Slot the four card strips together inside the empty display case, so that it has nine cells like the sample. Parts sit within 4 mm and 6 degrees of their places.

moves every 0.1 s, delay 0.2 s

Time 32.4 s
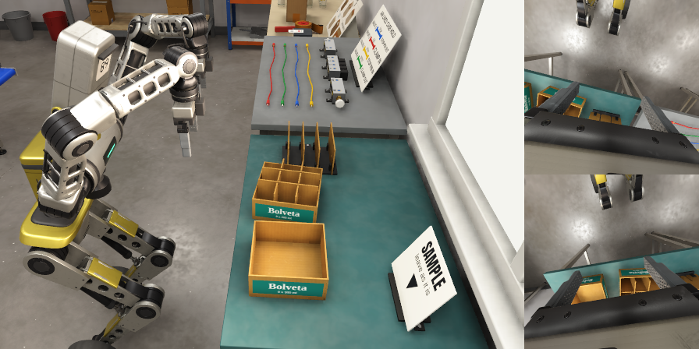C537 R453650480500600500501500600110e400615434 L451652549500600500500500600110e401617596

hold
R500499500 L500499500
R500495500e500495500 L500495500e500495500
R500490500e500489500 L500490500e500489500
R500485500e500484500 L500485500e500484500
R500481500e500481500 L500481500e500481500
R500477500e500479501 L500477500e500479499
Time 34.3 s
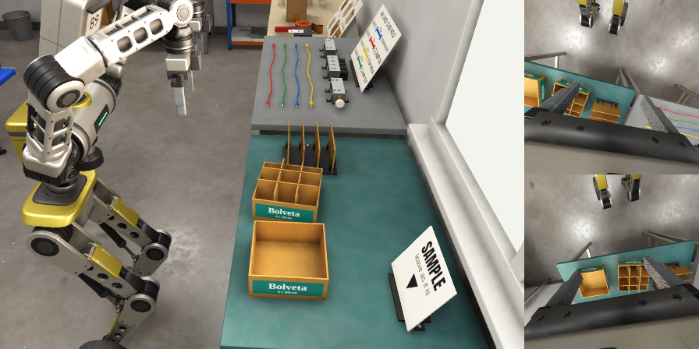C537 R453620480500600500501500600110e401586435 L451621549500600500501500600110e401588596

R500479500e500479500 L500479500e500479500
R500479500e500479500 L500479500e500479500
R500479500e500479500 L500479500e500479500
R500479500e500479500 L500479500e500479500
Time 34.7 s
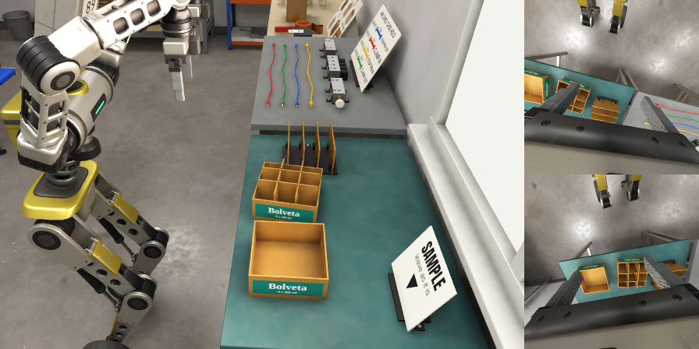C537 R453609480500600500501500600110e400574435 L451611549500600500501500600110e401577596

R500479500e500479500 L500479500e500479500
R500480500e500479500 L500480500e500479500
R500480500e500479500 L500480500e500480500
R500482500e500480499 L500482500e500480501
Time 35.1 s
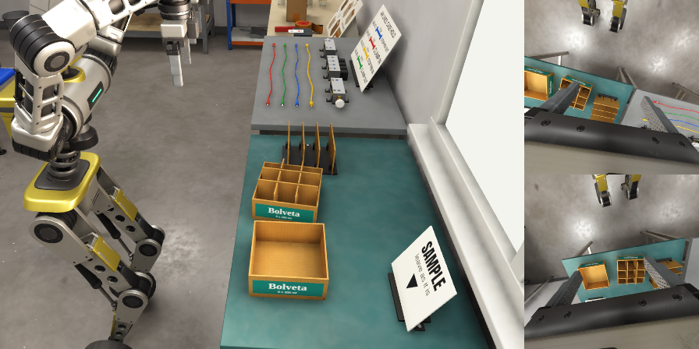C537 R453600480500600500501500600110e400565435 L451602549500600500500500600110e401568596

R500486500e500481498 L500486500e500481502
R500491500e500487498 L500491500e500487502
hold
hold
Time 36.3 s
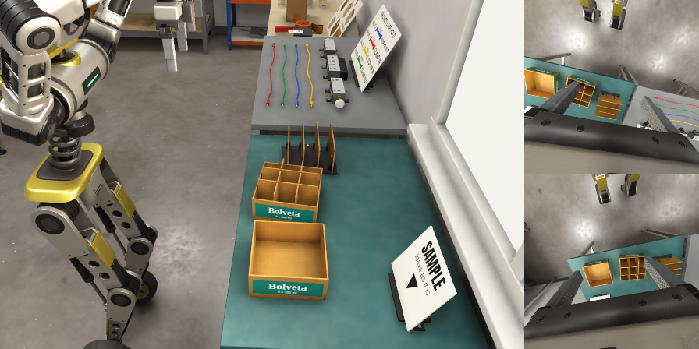C537 R451593475500600500506500600110e398558433 L453594544500600500506500600110e404560595

L500500499 B502500448
B501500461
L499500501 B501500480
B505500493
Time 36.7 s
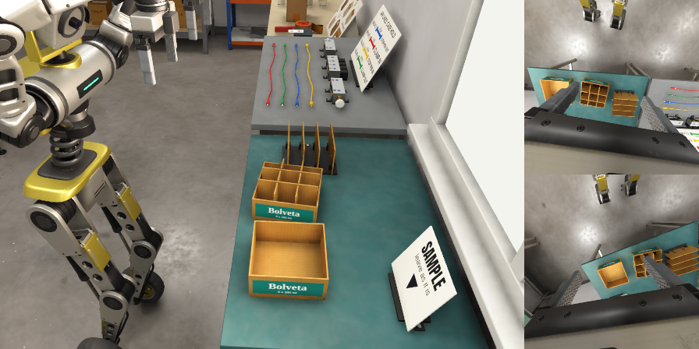C537 R445593460500600500522500598110e385558427 L458594527500600500522500598110e418560586

R501500502 B515500493
B529499486
L503501499 B542499478
B552499472
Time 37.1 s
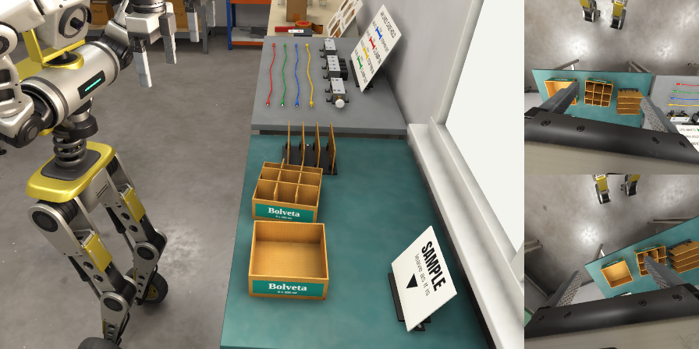C537 R448592455501600500526500597110e386558424 L464594522500600500526500597110e429560581

L502501499 B558498468
B561498466
B560498466
B556498468
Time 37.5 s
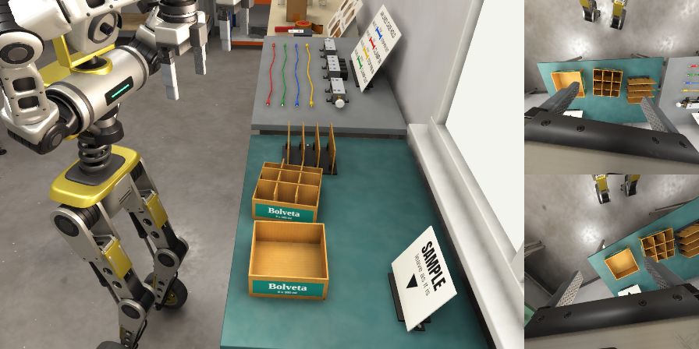C537 R466593440500600500535500594110e402558415 L489594505500600500535500594110e458560567

B549499473
R498499500 B540499478
R498499501 B528500485
L498499502 B514500492
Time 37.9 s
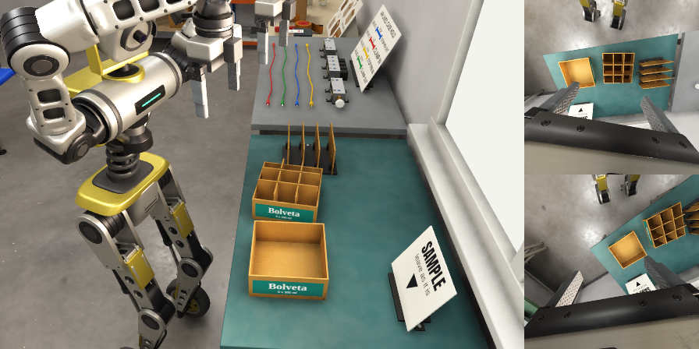C537 R480593426500600500542500591110e412558407 L508594489500600500542500591110e479560555

hold
hold
R499499501
hold
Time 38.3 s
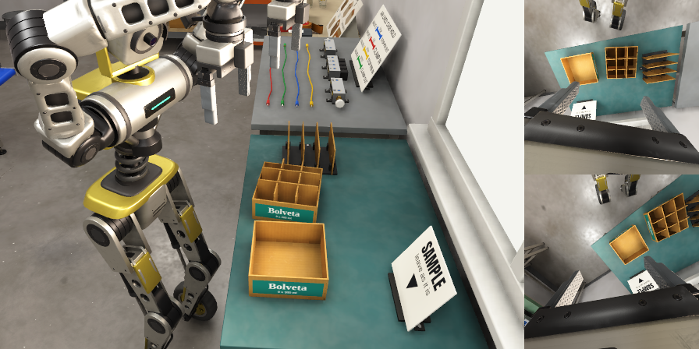C537 R483592422500600500544500590110e416558404 L512594485500600500544500590110e488560550

hold
hold
hold
hold
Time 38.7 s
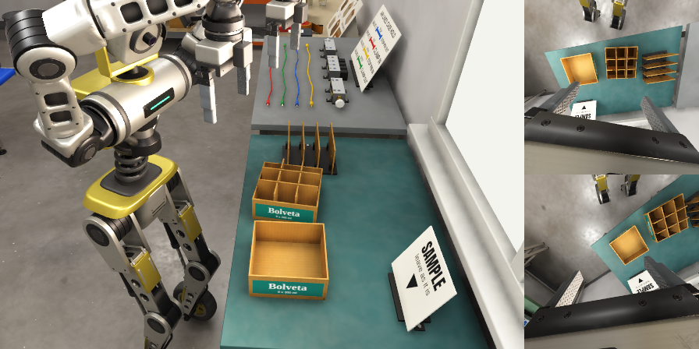C537 R483593422500600500544500590110e416558404 L512594485500600500544500590110e488560550

R500500500500500500460 L500501501500499500460
R500500500500500500460 L501506505500496500460
R500500500500500500460 L502512511500492500460e505506513
R500500500500500500462 L503519517500487500460e508511521
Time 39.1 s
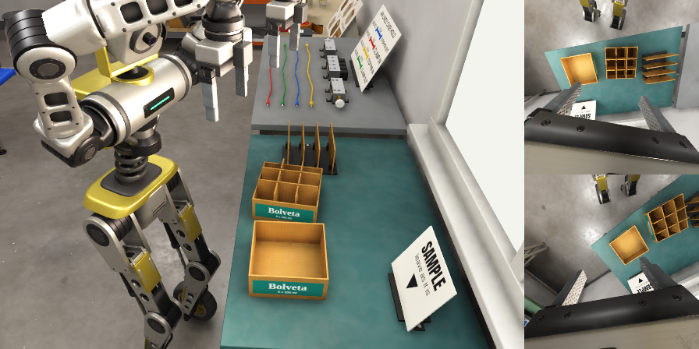C537 R483593422500600500544500590070e416558404 L512595486500600500541500591072e488560551

L503524521500484500500e510515525
L503527523500482500500e509518527
L504527523500481500500e509520527
L504527523500481500500e509521526
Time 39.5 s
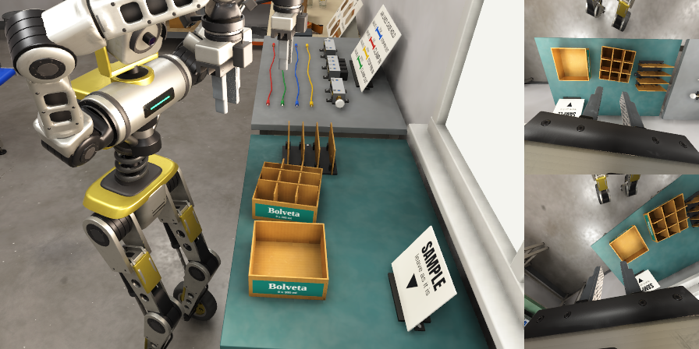C537 R483593422500600500544500590032e416558404 L513605495500600500520500598032e491567561

L504528524500482500500e508522526
L503528524500482500500e507524525
L503527524500481500500
L504527523500481501500e503525523
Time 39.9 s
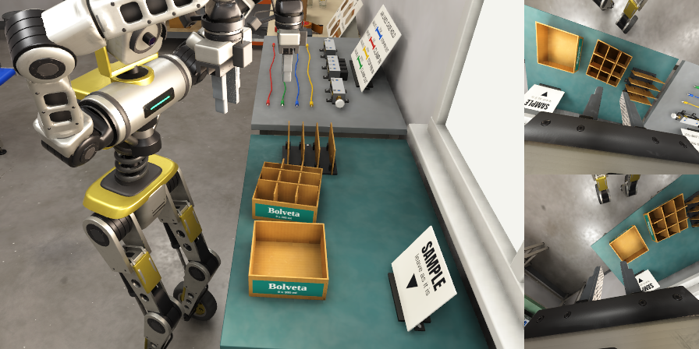C537 R483593422500600500544500590032e416558404 L515617505500600500492500600032e495576573

L504527523500481500500e502526522
L504528524500481500500
L503528524500482500500
L503527524501482500500e499529520
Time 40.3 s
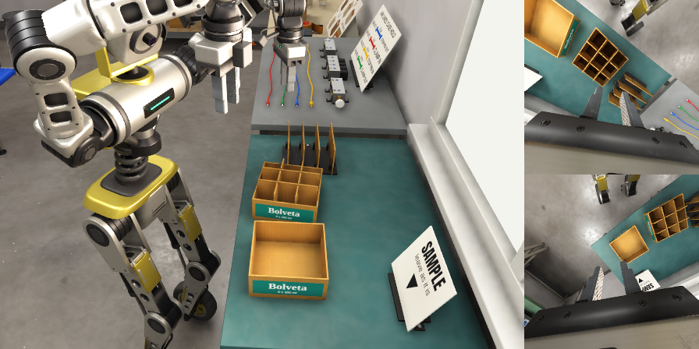C537 R483593422500600500544500590032e416558404 L517630515500600499463501593032e495587583

L504527524501481500500
L505527523500481500500
L504527523500482500500
L503527524500482500500
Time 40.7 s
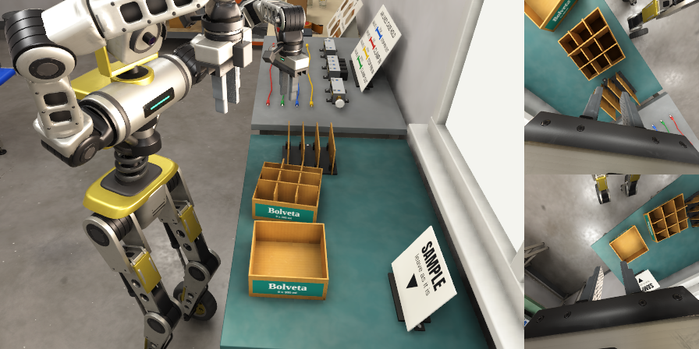C537 R483593422500600500544500590032e416558404 L518642526500600500439500579032e493600592

L503528524500481500500
L504528524500481500500
L504528524501482500500
L504527523501482500500
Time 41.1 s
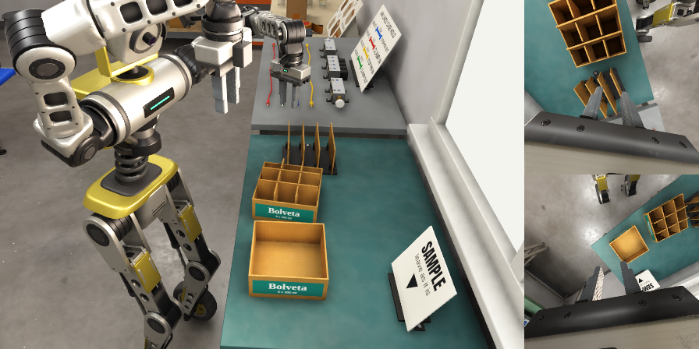C537 R483593422500600500544500590032e416558404 L519652535500600499421500561032e489610598

L504527523500481500500
L503527524500481500500e481523511
L503527524500481500500e480518509
L504528523500482500500e481512508
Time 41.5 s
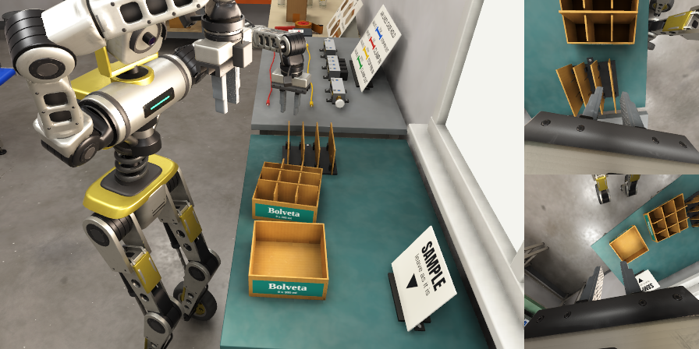C537 R483593422500600500544500590032e416558404 L521666546500600500406500534032e480625604

L504528521500484500500e482509507
L503528517501487500500
L502527511501491499500
L501524506500495499500
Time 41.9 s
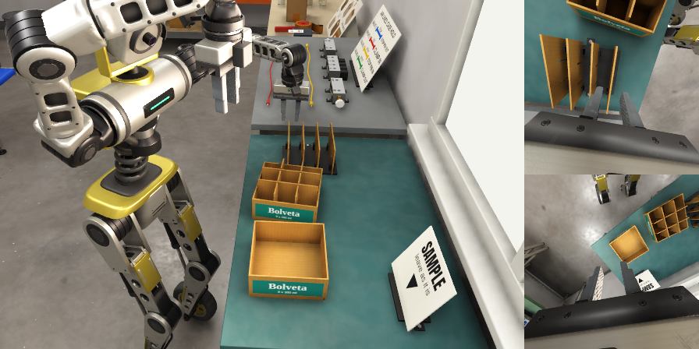C537 R483593422500600500544500590032e416558404 L522677555499600500401499512032e474629607

L500518502
L500511500
L500505500
L500502500
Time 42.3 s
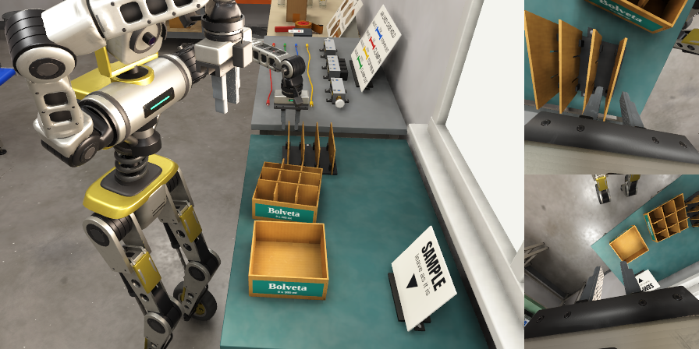C537 R483593422500600500544500590032e416558404 L523686557500600500400500505032e471630608

hold
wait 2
L500504500
L499510500
L499515500
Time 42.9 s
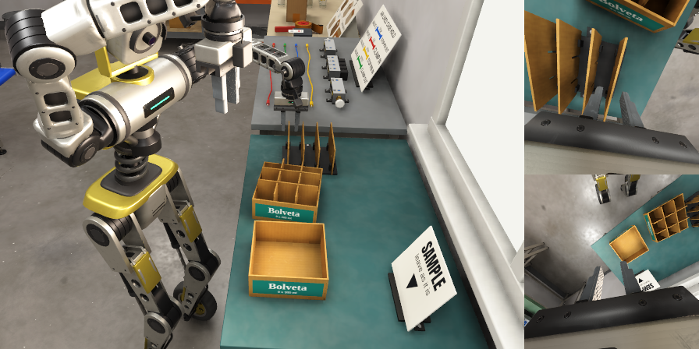C537 R483593422500600500544500590032e416558404 L523687557500600500400500505032e471630608

L500518499e505492499
L500519499e505492499
L499518500e505495498
L499515500
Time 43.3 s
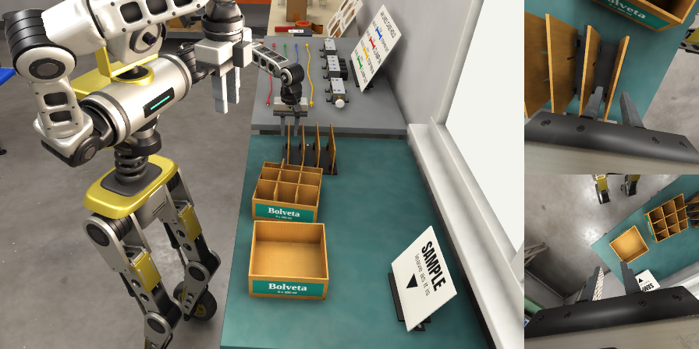C537 R483593422500600500544500590032e416558404 L522694557500600500400500505032e473627607

L500512500
L500506500
hold
hold
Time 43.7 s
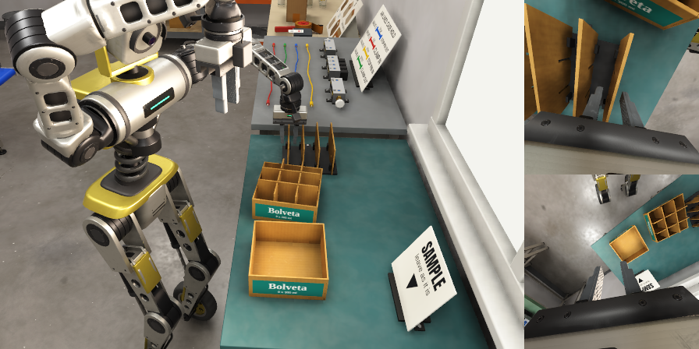C537 R483593422500600500544500590032e416558404 L522700557500600500400500505032e474626607

L500500500500500500468
hold
hold
hold
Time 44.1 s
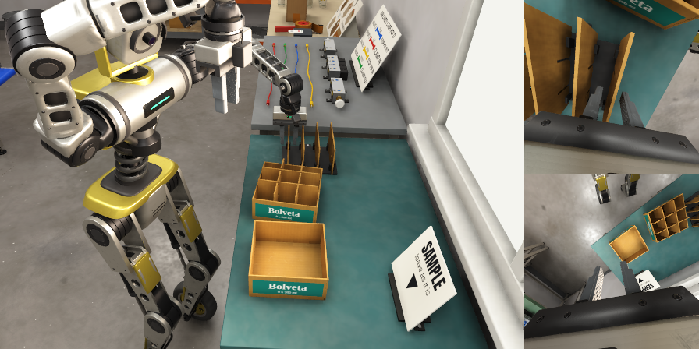C537 R483593422500600500544500590032e416558404 L522700557500600500400500505032e474626607

R501502501502501501500 L500497500
R501506502505503502500e505508490 L500491500
R501510502508506503500e506511485 L500481500
R502514502511509503500 L500472499
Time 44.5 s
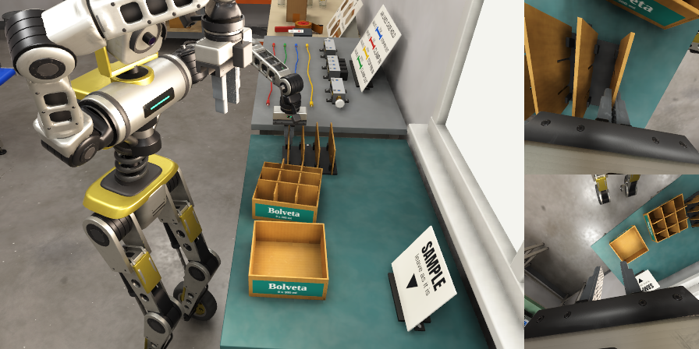C537 R483593423500600501545499590032e417558403 L522700557500600500400500505003e474626607

R502515504513510504500 L500463500
R502516505514510505500 L500457500
R503516504514510505500 L500454498499500501500
R504517504514511505500 L499456494498500502500
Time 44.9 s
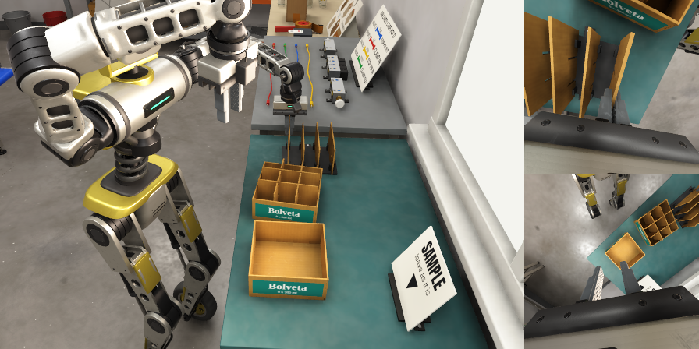C537 R484598424496598517555488583032e419562397 L522688557501600500400501505003e471627608

R503516504514511505500 L498463486495501502500
R503516504514510504500 L497473476491502503500
R504516504514510504500 L496481467487503504500
R504516504515511505500 L495488460484503504500
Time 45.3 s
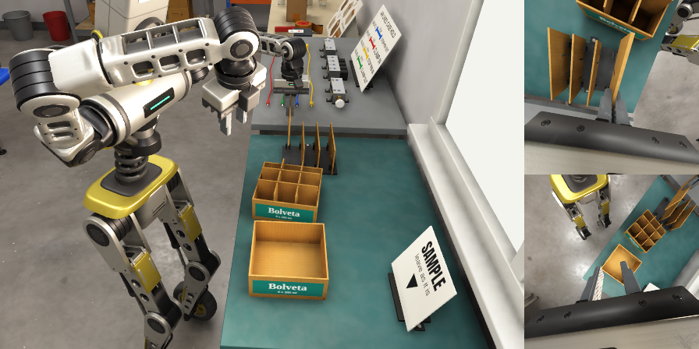C537 R485605426493592538569477569032e420568391 L522670554499600496400499506003e473626607

R504515503515511505500e498521481 L494492457483503504500
R504515503514511504500 L493493456482504505500
R504515503514510504500 L494492456482504505500
R504515503514510505500 L494492456482503505500
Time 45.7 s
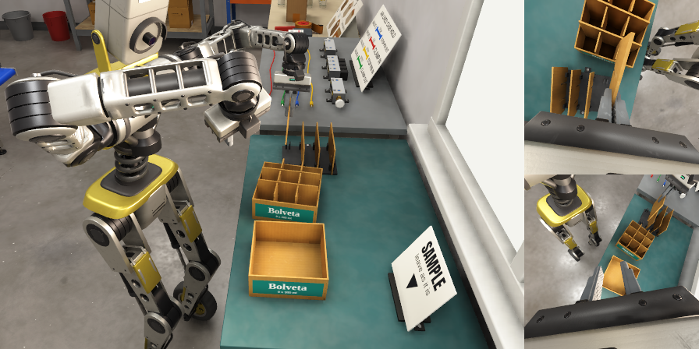C537 R487612427494581558580469551032e419575383 L520663537493596475401495511003e478624605

R505515503514511505500 L494492456482503505500
R505514503514511504500 L494491457482504504500
R505514503514510504500 L493491457482504504500
R505514502514510505500 L493491457482503505500
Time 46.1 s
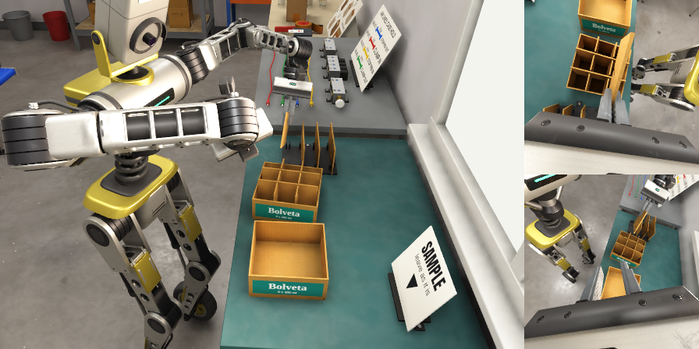C537 R489620429500565576590467528032e417585375 L517659516483584448402492519003e485621602

R505515502514511505500 L494491457482503505500e515493489
R505515502514511504500e493523488 L494491457482503504500e517492487
R505514502514510504500e493526488 L494491458482503504500e518493485
R505514501514510505500 L494490458482503505500
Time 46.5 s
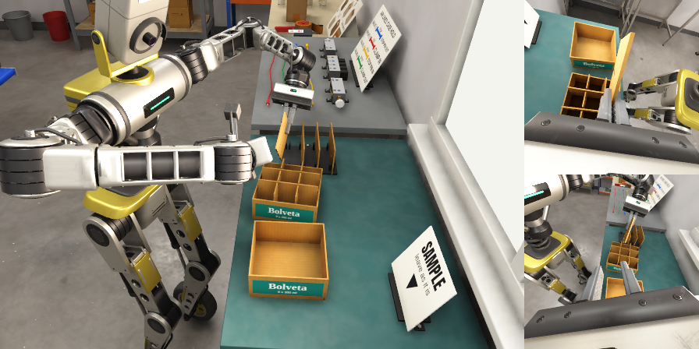C537 R491626430509548587595470506032e415594370 L514655497474566430404491527003e492618597

R506514501514511505500 L494490459482503505500
R506515501514511505500 L494490459482504504500
R505514501514511504500 L494490459482504504500
R505514500514511504500 L495490459482503505500
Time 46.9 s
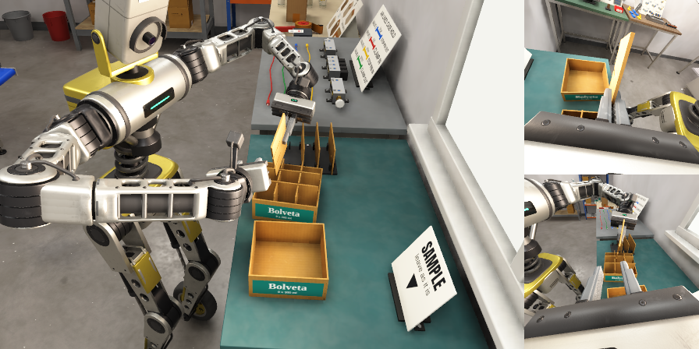C537 R494632431521529593596478485032e412604367 L511651479466544417406492534003e501617589

R506514500514510505500 L495490460482503505500
R506514500514510505500 L494490461482503504500
R505513500513509504500 L495491465484502504500e516520471
R504511499510508503500 L495492472487502503500e512517475
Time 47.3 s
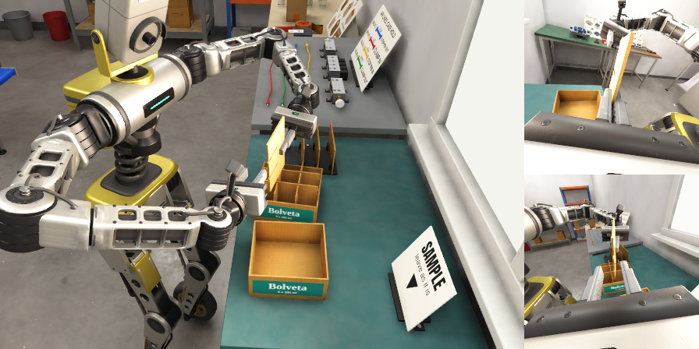C537 R496638431534511593594490467032e409613365 L509646461459518411409496541003e511625576

R503507499507506502500 L497494481491502502500e507515483
R501504500504503501500 L499497490
L500499496498500501500
hold
